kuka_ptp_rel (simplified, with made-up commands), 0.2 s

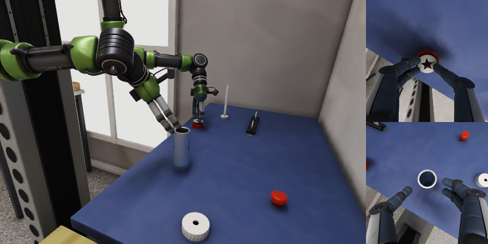R joints -23 -8 105 47 -77 63, 450 38 153, 47 32 -82, 57 -82 0, 60, tips 0 -39 145, 12 38 147, -12 38 147. L joints 39 -4 90 40 -88 86, 396 383 44, 0 0 -100, 59 -80 0, 25, tips 0 21 145, 12 -21 146, -12 -21 147. Torso joints 816. Base. Camera 715 -444 366, -40 84 -37, 90 44 4

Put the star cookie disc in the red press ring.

R: GRIP(60.7)
L: PTP_REL {A1 0.36, A2 -0.11, A3 -0.37, A4 0.58, A5 0.35, A6 -0.83}
L: GRIP(9.7)
